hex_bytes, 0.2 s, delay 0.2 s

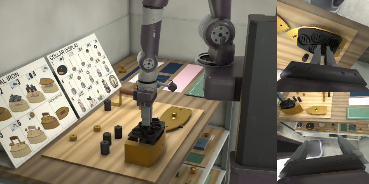R 570 555 1671, -68 73 9, 14 1 99, 94. L 34 677 1406, 0 100 0, -27 0 -96, 17. Base. Camera 818, 0 37 93, 100 -1 0

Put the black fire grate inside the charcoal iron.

80080080080080080000080780888B800800800E93800800800
